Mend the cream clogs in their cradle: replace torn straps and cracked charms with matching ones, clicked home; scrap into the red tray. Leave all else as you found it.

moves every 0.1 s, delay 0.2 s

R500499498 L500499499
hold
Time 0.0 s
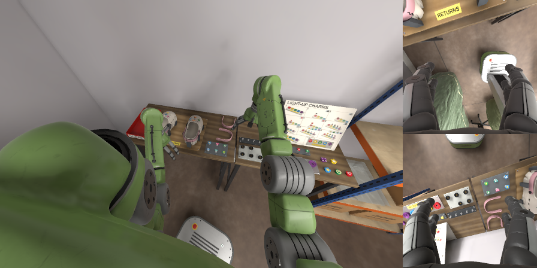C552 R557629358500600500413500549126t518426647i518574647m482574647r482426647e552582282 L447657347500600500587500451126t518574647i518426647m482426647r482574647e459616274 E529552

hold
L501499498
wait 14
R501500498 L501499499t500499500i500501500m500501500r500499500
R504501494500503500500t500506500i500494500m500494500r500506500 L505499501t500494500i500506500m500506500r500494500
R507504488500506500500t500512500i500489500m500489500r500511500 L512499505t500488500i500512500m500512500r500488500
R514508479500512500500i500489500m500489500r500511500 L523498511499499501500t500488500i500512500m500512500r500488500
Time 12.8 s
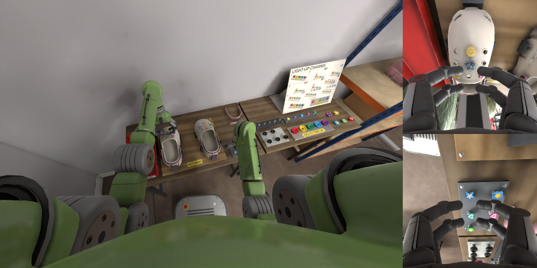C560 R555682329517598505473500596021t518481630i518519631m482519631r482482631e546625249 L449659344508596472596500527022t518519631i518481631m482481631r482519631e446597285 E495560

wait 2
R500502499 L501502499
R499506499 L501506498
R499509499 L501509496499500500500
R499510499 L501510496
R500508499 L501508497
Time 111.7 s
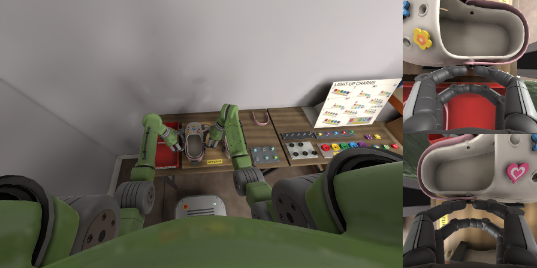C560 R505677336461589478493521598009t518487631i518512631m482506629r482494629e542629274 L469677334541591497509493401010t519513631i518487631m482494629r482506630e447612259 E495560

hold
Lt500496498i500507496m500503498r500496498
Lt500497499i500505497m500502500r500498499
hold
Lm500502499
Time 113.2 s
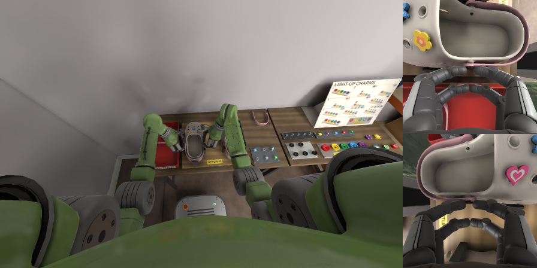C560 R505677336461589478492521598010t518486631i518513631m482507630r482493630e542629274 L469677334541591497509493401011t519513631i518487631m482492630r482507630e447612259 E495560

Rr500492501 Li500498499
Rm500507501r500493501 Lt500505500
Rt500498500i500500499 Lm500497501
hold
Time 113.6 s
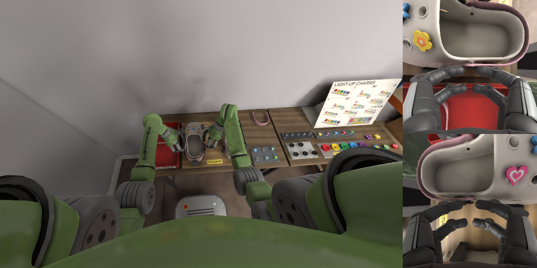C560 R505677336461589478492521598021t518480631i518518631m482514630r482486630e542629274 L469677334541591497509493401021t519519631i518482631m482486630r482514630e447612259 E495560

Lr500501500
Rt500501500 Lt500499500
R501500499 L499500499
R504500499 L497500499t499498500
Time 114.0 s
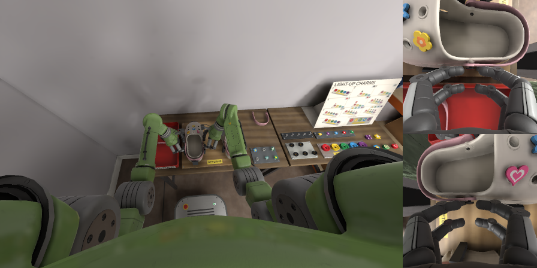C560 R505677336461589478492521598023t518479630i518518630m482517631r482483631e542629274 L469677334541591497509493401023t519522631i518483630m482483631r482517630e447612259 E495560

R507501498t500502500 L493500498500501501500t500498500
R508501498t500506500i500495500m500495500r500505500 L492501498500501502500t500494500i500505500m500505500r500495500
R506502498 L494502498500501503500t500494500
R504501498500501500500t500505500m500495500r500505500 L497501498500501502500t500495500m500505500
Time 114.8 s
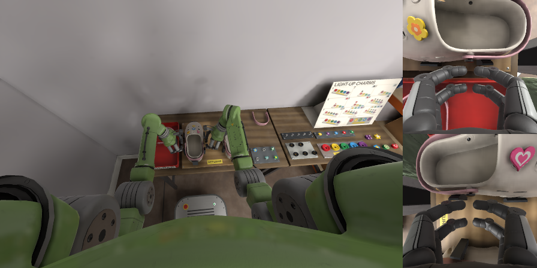C560 R508678336461589478493521598010t518487630i518513630m482512631r482488631e543629273 L465678333538592496507493400010t518513631i518488630m482488631r482512630e446613259 E495560

R497500499t500504500i500495500m500495500r500505500 L503499500t500496500i500505500m500505500r500495500
R496499499t500504500i500496500 L504499499t500496500
R494499499t500504500 L505500499t500496500
R494499499t500500499i500498499m500497498r500503498 L506499499t500499499i500502499m500503498
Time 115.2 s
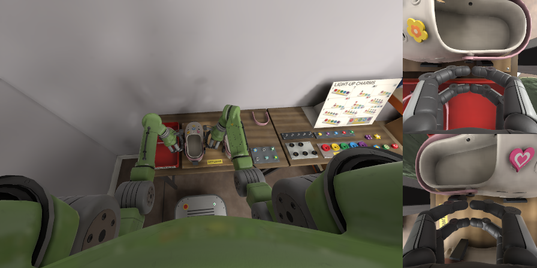C560 R508678336461589478493521598000t518491631i518507631m482507631r482493631e543630273 L466677333538592496507493400000t518509631i518493631m482493631r482507631e446613259 E495560

R493499498t500502499i500496498m500494497r500506497 L507499500t500498498i500504497m500506496r500495497
R492499498t500504497i500492495m500490494r500510494 L508499500t500495497i500509495m500510494r500491495
R492499498t500508496i500488493m500486491r500514491 L508499500t500492495i500513493m500514491r500487492
R492499497500499500500t500508496i500488493m500486491r500514491 L509499499i500513493m500514491r500486491
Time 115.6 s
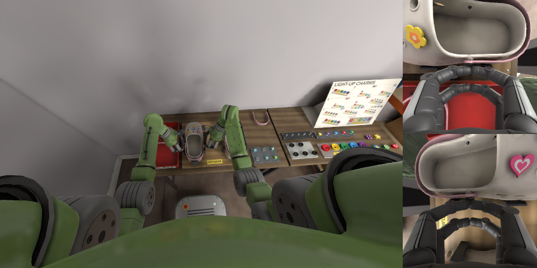C560 R506678336461590478494521598000t518492630i518505630m482506632r482494632e542630274 L468678333537593496507493401000t518508631i518494630m482494632r482507631e447612259 E495560

hold
Lr500487492
hold
L508500499
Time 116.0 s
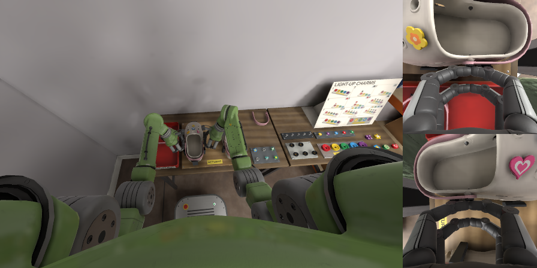C560 R506678336461590479494521598000t518494629i518505629m482505631r482494631e542630273 L468677333538593496507493401000t518507630i518495629m482495631r482506630e447612259 E495560

R493499497 L507500499
R495499497 L506500499
R498498498500499499500 L503499499
R503496499501499498500 L499497498500501501500
R509489501504498495500t500505497i500490495m500488492r500512492 L493492498499501504500t500495497i500510495m500511493r500489493
R515480504507496492500t500498499i500500498m500498496r500502496 L487484499497501507500t500502499i500500498m500501496r500499497
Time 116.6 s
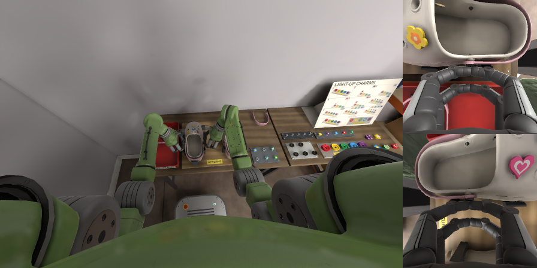C560 R506677336461590478493521598000t518494630i518505629m482505631r482494631e542630273 L468677333538592496507493401000t518506630i518496629m482495631r482506631e447612259 E495560

R518470506509493489500t500490501i500511501m500509499r500491499 L487474502495502511500t500509500i500489500m500490499r500509499
R520461508511491485500t500488501i500515501m500513500r500487500 L491465505494503515500t500512501i500485501m500486500r500513500
R521458507512490482500m500512501r500488501 L502462509493503518500e510483528
R521460504511489482500i500507501e497482498 L515463515492503519500e516480537
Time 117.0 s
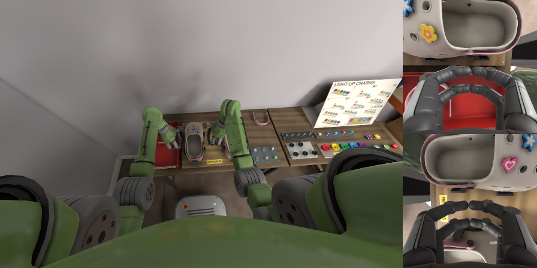C560 R513668339474595486488511599004t518488630i518509629m482509630r482491630e542627273 L463670334527596491506489401004t518512630i518492629m482491629r482509629e447609262 E495560

R520470501508491485500 L528470521491504520500t500501500
R515482500505494490500 L537480524491504520500
R511491499503497494500 L541486526492503519500e538476554
L540492526493503517500e539483552
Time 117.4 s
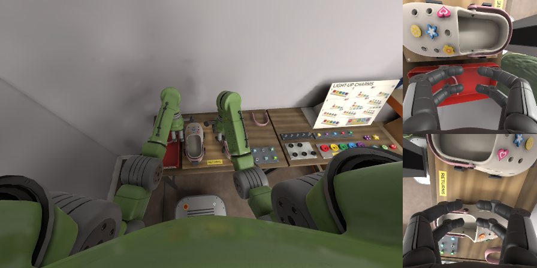C560 R523655341498600499476500597021t518481631i518519631m482519631r482481631e541620271 L472657342496597477506477403022t518519631i518481631m482481631r482519630e457598281 E495560

L533494521494503513500
L522495514497502508500
L512496508499501504500
R499499497 L504498502
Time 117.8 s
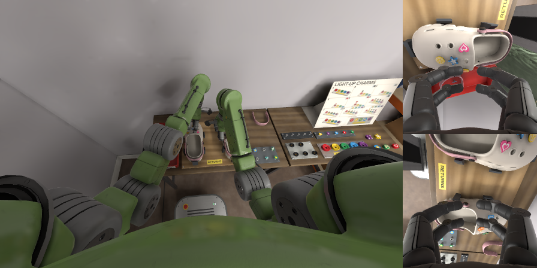C561 R523652340500600500475500597021t518481631i518519631m482519631r482481631e540618270 L483653349476592468507469405022t518519631i518481631m482481631r482519630e468590296 E495560

L500498499501500500500
hold
hold
hold
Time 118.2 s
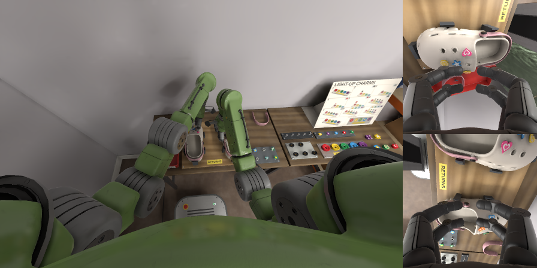C560 R524652340500600500475500597021t518481631i518519631m482519631r482481631e541618270 L486653351474591468508469405022t518519631i518481631m482481631r482519630e473588300 E495560

hold
R499500499 L499500499
R498500499
L498499499
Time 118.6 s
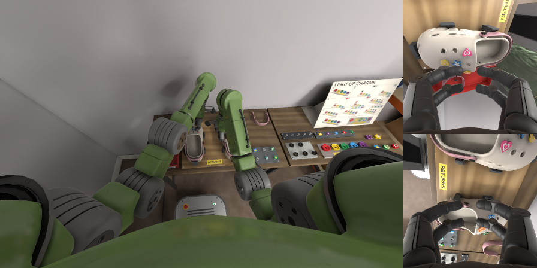C560 R524653340500600500475500597021t518481631i518519631m482519631r482481631e540618270 L486653351474591468508469405022t518519631i518481631m482481631r482519630e472588300 E495560

hold
hold
hold
B500495500
B500485500
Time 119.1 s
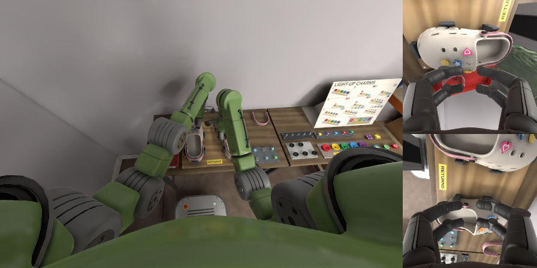C560 R523653340500600500475500597021t518481631i518519631m482519631r482481631e540618270 L485653351474591468508469405022t518519631i518481631m482481631r482519630e472588300 E495560

B500472500
B500462500
B500453500
B500446499
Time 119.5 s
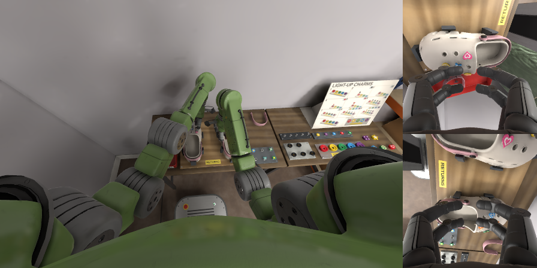C560 R525653340501600500475500597021t518481631i518519631m482519631r482481631e546618270 L487653351475591468507469405022t518519631i518481631m482481631r482519630e478588301 E495560

B500442499
B500441500
B500443500
B500447500
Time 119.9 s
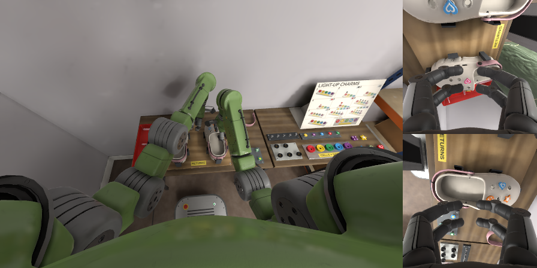C560 R523653340500600500475500597021t518481631i518519631m482519631r482481631e543618270 L485653351474591468508469405022t518519631i518481631m482481631r482519630e475588300 E495560

B500453500
B500461500
B500472500
B500483500
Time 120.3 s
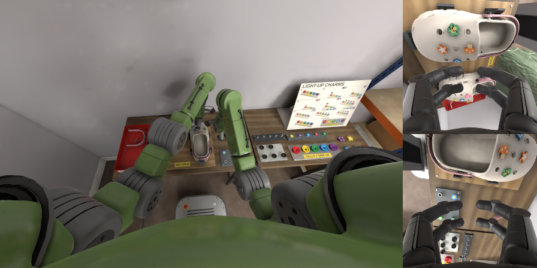C560 R523653340500600500475500597021t518481631i518519631m482519631r482481631e539618270 L485653351474591468508469405022t518519631i518481631m482481631r482519630e471588300 E495560

hold
hold
hold
hold
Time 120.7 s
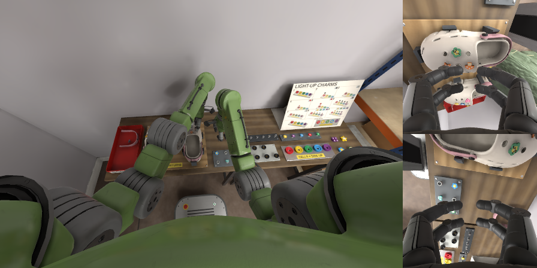C560 R522653340500600500475500597021t518481631i518519631m482519631r482481631e538618270 L484653351474591468508469405022t518519631i518481631m482481631r482519630e470588300 E495560

hold
hold
hold
hold
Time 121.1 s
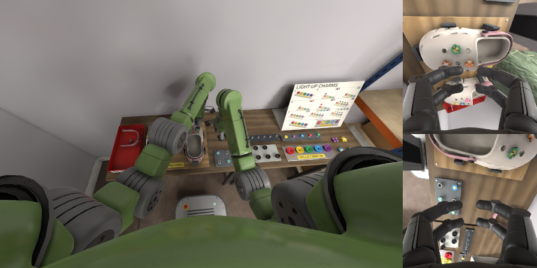C560 R524653340500600500475500597021t518481631i518519631m482519631r482481631e541618270 L486653351474591468508469405022t518519631i518481631m482481631r482519630e473588300 E495560

hold
R502503495500502499500 L499501500
R508507491500504498500e503503492 L502504502
R517515484499508497500e506502481 L506508505e504509508
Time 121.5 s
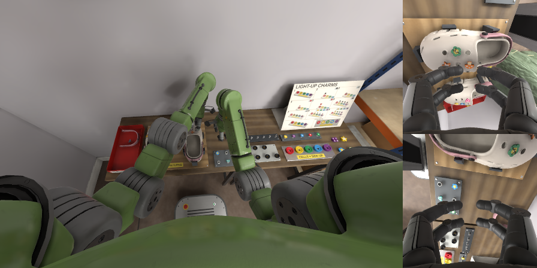C560 R523653340500600500475500597021t518481631i518519631m482519631r482481631e540618270 L485653351474591468508469405022t518519631i518481631m482481631r482519630e472588300 E495560

R525522478499511497500 L508512507
R531529472499514495500e509506467 L509514508
R535532469500516494500 L509513508
R536534467500516494500 L506510506
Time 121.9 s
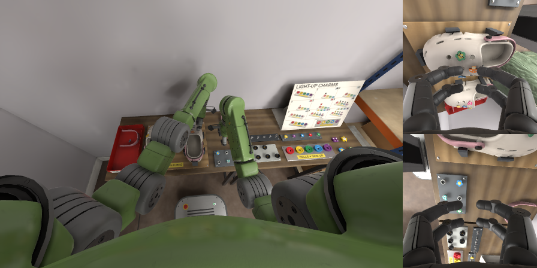C560 R532660333504600499488502599021t518481631i518519631m482519631r482481631e544620259 L488657354474591468508469405022t518519631i518481631m482481631r482519630e475590304 E495560

R535534467500516494500 L503506503
R531530470500515494500 L501502501
R528526474501513494500
R520519481501509495500
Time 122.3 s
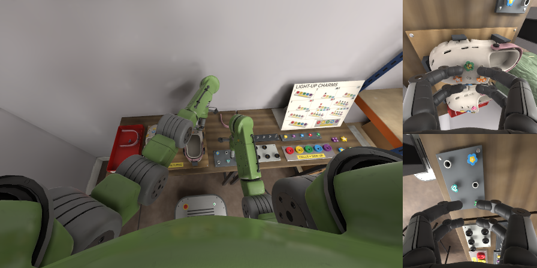C560 R547674320512599497511502599021t518481631i518519631m482519631r482481631e546626245 L490661357474591468508469405022t518519631i518481631m482481631r482519630e476591307 E495560

R512511488500506497500
R505504494
hold
hold
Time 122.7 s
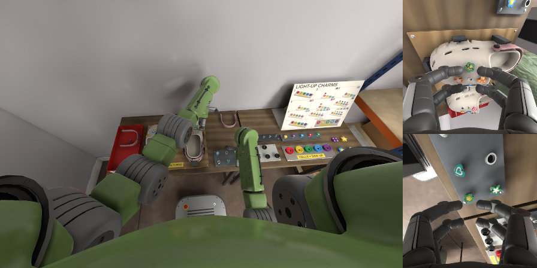C560 R555681313516599496524500597021t518481631i518519631m482519631r482481631e546628239 L491661357474591468508469405022t518519631i518481631m482481631r482519630e476591307 E495560

hold
hold
R499500499
hold
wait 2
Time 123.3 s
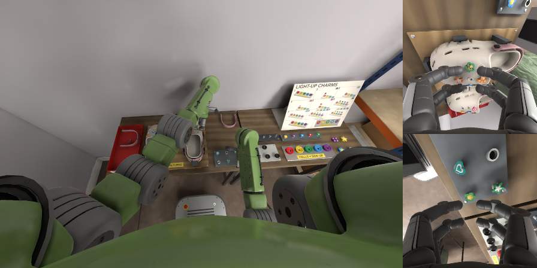C560 R555682313517599496524500597021t518481631i518519631m482519631r482481631e546628239 L491661357474591468508469405022t518519631i518481631m482481631r482519630e476591307 E495560

hold
hold
R499498499
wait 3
R500503499 L498502498
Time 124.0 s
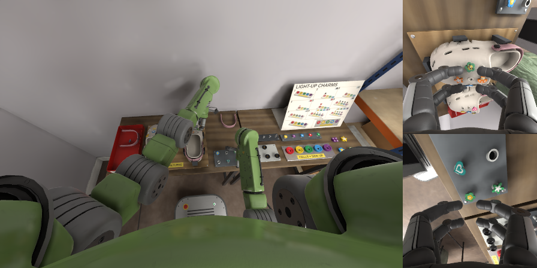C560 R555681313517599496523500597021t518481631i518519631m482519631r482481631e546628239 L491661357474591468508469405022t518519631i518481631m482481631r482519630e476591307 E495560

R500507499 L496505497
R500510500501500499500 L495508496500501500500
R500511500 L495509495
R500508499 L496507496
R500505498 L497504497
